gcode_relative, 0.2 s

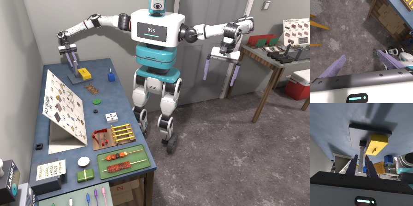R 233 -595 110, 42 64 -64, -83 55 0, 29. L 350 472 325, 0 0 -100, 0 -100 0, 128. Base. Camera 1355 487 871, -75 -27 -60, -37 93 5

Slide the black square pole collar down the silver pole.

T1 G91 G1 X-7.6 Y-12.5 Z19.3
